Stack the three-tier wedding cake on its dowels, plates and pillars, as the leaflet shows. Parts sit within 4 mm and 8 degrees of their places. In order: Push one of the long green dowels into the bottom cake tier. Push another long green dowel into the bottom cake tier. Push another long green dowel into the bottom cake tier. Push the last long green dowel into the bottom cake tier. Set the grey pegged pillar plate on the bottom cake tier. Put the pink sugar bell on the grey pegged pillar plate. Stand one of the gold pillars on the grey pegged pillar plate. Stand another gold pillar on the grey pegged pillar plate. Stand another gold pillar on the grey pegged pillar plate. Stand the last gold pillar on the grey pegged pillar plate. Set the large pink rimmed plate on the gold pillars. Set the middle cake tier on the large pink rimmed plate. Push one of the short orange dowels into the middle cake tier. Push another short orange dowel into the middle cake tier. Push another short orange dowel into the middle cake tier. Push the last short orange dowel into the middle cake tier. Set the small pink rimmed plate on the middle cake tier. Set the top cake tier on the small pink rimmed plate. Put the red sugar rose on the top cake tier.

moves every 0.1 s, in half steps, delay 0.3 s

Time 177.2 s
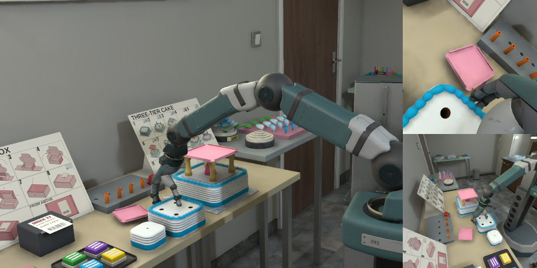C514 R468643600521595478427530562079t515501624i524594625m506594625e544546549

R528500474500498500500i499497501
R518500484m500497500
Ri499496500
hold
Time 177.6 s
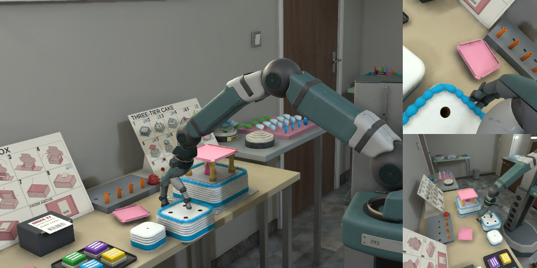C514 R475643594522595479426530561079t515501624i524594625m506594626e548538546

hold
hold
R496482501497504500500
R492462503497508500500i500499501
R493446501497514503500i501500500m500501500
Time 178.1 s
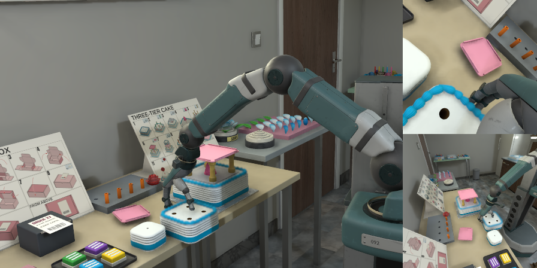C514 R476643593522595479426531560077t515501624i523592625m506592625e548537545

R497442497494520506500i501501500
R507456484493530510500i500501500
R515476470493542516500
R522492457490550521500i500501500
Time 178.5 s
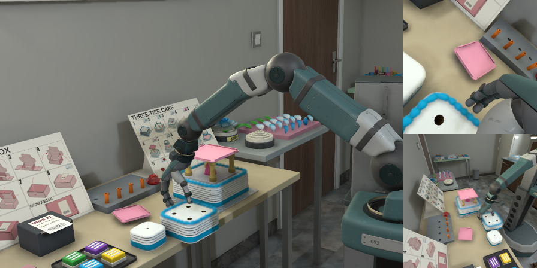C514 R474634593519595475431531565076t515501624i524591626m506592625e551533544

R528498452488556524500
R531500449485558527500
R531502449483558528500
R531500449482558530500
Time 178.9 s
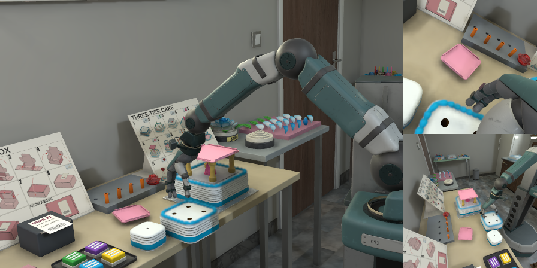C514 R477629586496594466452528583077t515501624i524592626m506593625e558523537

R531498452479556530500
R531498454479554530500
R532498456478554531500
R532496456475552531500
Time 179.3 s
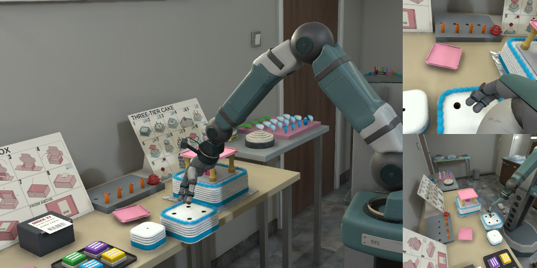C514 R482629576464586464481532593077t515501624i524593626m506593625e564517532

R534496457473550533500
R535496459471550533500
R535498461469548534500
R532506467469546534500
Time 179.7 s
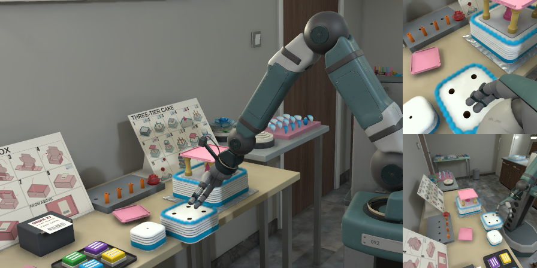C514 R488628567432567472510547588077t515501624i524593626m506593625e570512526

R525518474466546534500
R517544486465546533500
R513568496465546533500
R509582503462544533500
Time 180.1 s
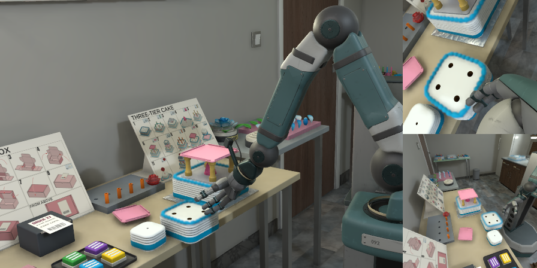C514 R495627559410542489524569568077t515501624i524593626m506593625e573509522

R506584508464542534500
R499576516471538538500
R495562520479532541500
R495540520489520537500
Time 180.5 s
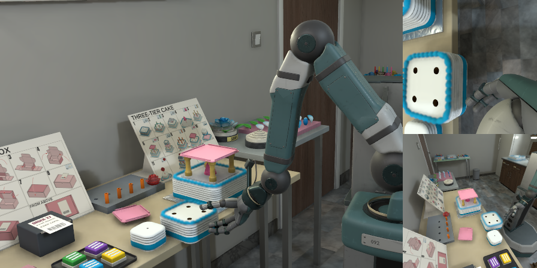C514 R498639559403518514522590538077t515501624i524593626m506593625e559519528

R493520516497512528500
R494508509500506517500
R499502504
hold
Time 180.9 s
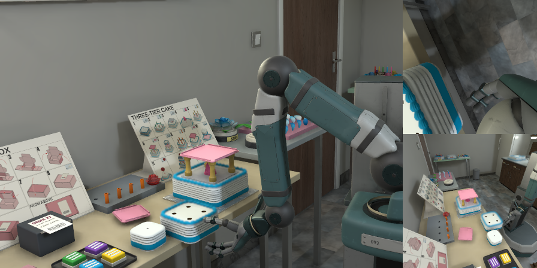C514 R497652564407491536498598519077t515501624i524593626m506593625e541541538

hold
R489500509
R479500519
R478498520500502500500
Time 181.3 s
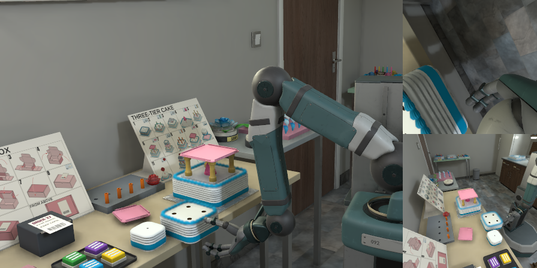C514 R497652565408487537493598519077t515501624i524593626m506593625e540543539

R479498519
R480500517
R483500514t500507500i500495500m500494500
R490500510t500513500i500489500m500488500
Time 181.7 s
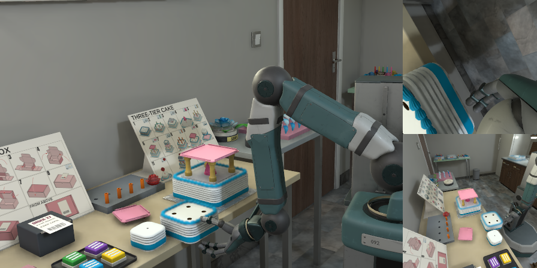C514 R493652568409487538494598519077t515501624i524593626m506593625e540543539

R496500504t500513500i500489500m500488500
R499500501500500500500t500512500i500489500m500488500
Rt500499500i500502500m500488500
Rt500504500i500498500m500498499
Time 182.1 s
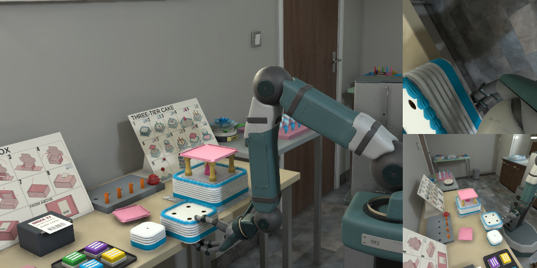C514 R490652571409487539494598519067t515506624i524588626m506588625e541543540

Rt500511499i499496499m500497498
Rt501518498i499492499m500495497
Rt501515498m500493498
Rt501516498i500490499m500490498
hold
Rt501513499
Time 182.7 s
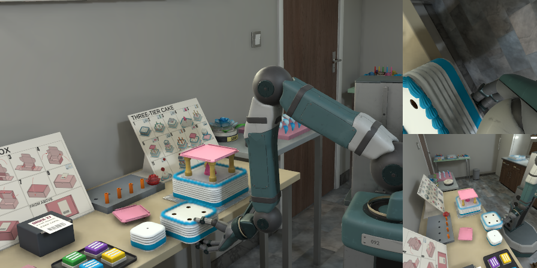C514 R489652571409487539494598519053t515515624i524584625m506581625e541543540

Ri499491500
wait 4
R499496501
hold
hold
